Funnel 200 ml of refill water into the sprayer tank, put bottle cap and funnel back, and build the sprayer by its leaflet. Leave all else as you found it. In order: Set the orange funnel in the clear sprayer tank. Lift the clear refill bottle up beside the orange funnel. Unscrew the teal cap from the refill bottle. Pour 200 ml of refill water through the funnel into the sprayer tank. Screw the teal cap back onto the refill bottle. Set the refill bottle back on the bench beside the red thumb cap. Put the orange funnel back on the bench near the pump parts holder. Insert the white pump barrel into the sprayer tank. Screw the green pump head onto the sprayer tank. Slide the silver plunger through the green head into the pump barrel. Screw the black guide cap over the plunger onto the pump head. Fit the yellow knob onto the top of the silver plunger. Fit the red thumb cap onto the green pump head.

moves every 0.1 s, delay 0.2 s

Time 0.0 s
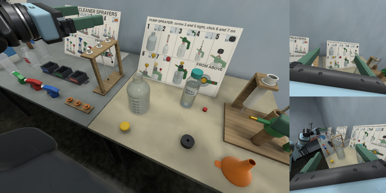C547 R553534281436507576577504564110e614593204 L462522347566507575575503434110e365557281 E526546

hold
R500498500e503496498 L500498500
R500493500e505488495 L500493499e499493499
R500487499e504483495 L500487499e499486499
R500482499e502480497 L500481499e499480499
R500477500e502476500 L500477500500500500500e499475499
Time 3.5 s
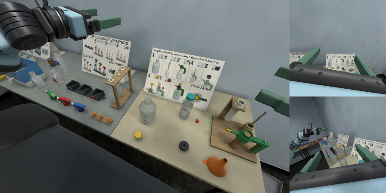C546 R561539297436507577577504563110e619592211 L471528364567507574574503433110e368550295 E526546

B502530492
B502532491
B502534490
B503535490
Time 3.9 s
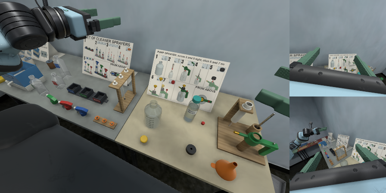C547 R554537296437507578578504563110e611590210 L465526364568507573573503432110e360548296 E526546

B503536490
B503537489
B503537489
L499500500 B503537489
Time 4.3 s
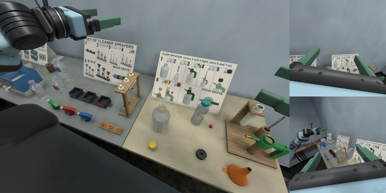C546 R552538296438507578578504562110e611591209 L464527365568507573573503432110e360550296 E526546

B502536490
B502534490
B502532491
B502530491
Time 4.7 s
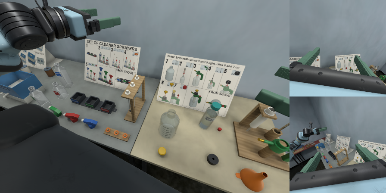C546 R555538296437507577578504563110e613591209 L466527364568507573573503432110e362549295 E526546

B502527492
B502524493
B502521494
B501517495
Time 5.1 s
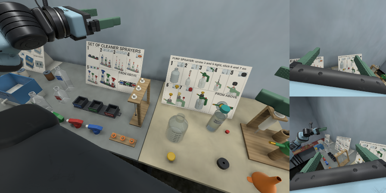C547 R557540297437507577578504563110e617593210 L467528365567507574574503432110e365551294 E526546

B501513496
B500509498
hold
hold
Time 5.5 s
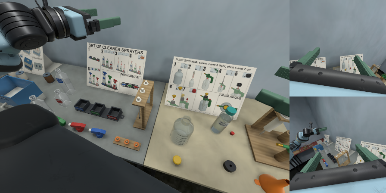C547 R560538296436507576577504564110e621591210 L470526363566507574574503433110e368549291 E526546

hold
hold
hold
hold
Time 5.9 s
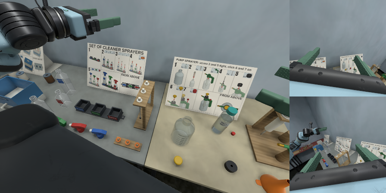C547 R560538296437507577578504563110e619591209 L470527363567507574574503432110e368550293 E526546

hold
hold
E498500
E483500
E454501
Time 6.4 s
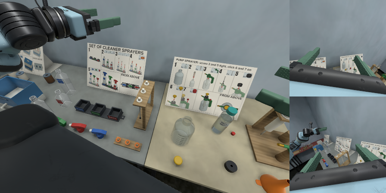C547 R559538296437507577578504563110e619591209 L470527363567507574574503432110e367550293 E526546

E420502
E391503
E375503
E373503
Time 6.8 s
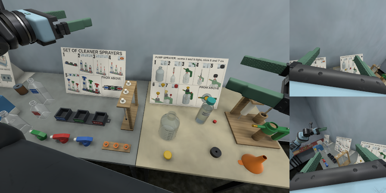C547 R549538305424507565565504576110e623591230 L449526355553507584584503446110e361549268 E510547

E386502
E413502
E449501
hold
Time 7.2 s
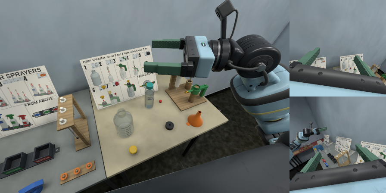C547 R504537321402507518518504598110e605590294 L392526314503507600600503496110e360549194 E480547

hold
hold
hold
hold
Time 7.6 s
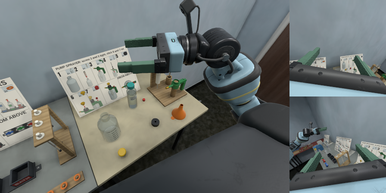C547 R487538319400507500500504600110e592591310 L378527292485507599599503515110e368550168 E476547

hold
R503489502499502499486
R506477504497505498465
R508468505496507497500
R510465506496509496472
R516466510494513494500
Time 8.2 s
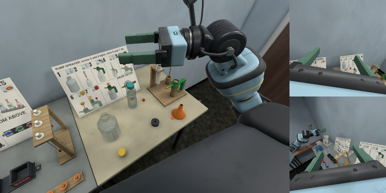C547 R488532320401509504505507600078e591584316 L378527291485507599599503515110e368550168 E476547

R522470514491518492495
R529482517488524490500
R534495519486528489500
R537502520485529488500
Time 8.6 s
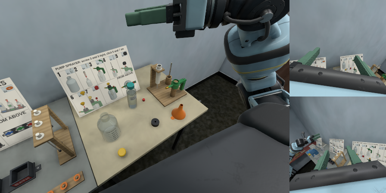C547 R498518326408524530534518592055e594565323 L378527291485507599599503515110e368550168 E476547

R537504520485529488500
R538505518485529488500
R538506517485529487500e508459497
R539510517485529487500e514460492
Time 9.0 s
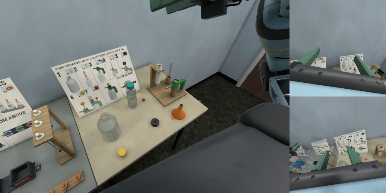C547 R512519334430546555569526567055e599548323 L378527291485507599599503515110e368550168 E476547

R540517516486529487500e515467489
R539528515486529487500e515475488
R536538514487527488500e517484487
R530547511489523491500e519493486
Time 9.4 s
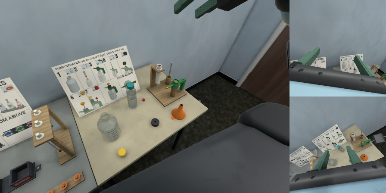C547 R530525341469569565595520524055e606534319 L378527291485507599599503515110e368550168 E476547

R524553508491518493500e519496485
R517556505494512495500e516505488
R511559503495508496500e512514493
R506559503497505497500
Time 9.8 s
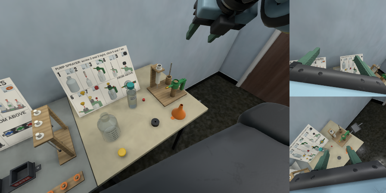C547 R543546346500581558599509489055e614532312 L378526293486507599599503514110e367549170 E476547

R504558503498503499500
R504559501498502499500
R504558501499502499500
R503558501499503499500
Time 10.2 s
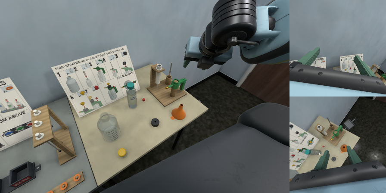C547 R546572347507584554598504481055e617541310 L378526293486507599599503514110e367549170 E476547

R503558501499503499500e499516500
R503558502499502499500e497514501
R503558502499502499500e496518502
R504555503499502499500e495521502
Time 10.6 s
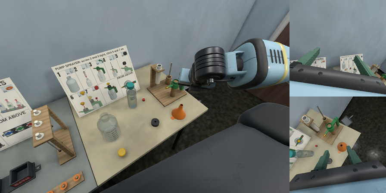C547 R547598347510585552597502478055e617549310 L378526291485507599599503515110e368550168 E476547

R504549506499502499500
R504536508
R503523509
R502511506
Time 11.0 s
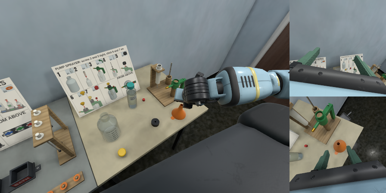C547 R549621349514585550597500474055e615556311 L378526293486507599599503514110e367549170 E476547

R500503502
hold
hold
R501512504
R502525510
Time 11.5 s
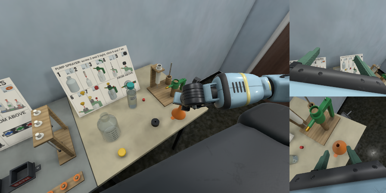C547 R550625351513585550597500474055e615557311 L378526293486507599599503514110e367549170 E476547

R503531514
R504531515
R504527514
R503520511
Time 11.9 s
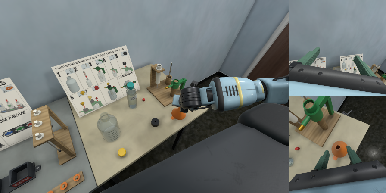C547 R551636356514585550596500474055e612562312 L378526293486507599599503514110e367549170 E476547

R502511506
hold
R500500500
R500500500500500500495
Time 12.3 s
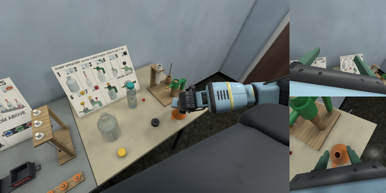C547 R552643360514585550597500474055e611564312 L378526293486507599599503514110e367549169 E476547

hold
R500500500500500500495
hold
R500500500500500500495
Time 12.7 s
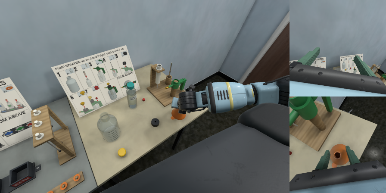C547 R552643360514585550597500474048e611564312 L378526293486507599599503514110e367549170 E476547

hold
R500500500500500500495
hold
R500500500500500500495
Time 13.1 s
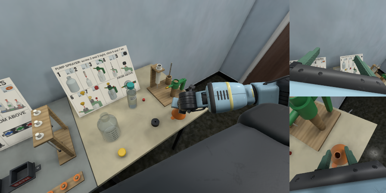C547 R552643360514585550597500474038e611564312 L378526293486507599599503514110e367549170 E476547

hold
R500500500500500500495
hold
R500500500500500500495
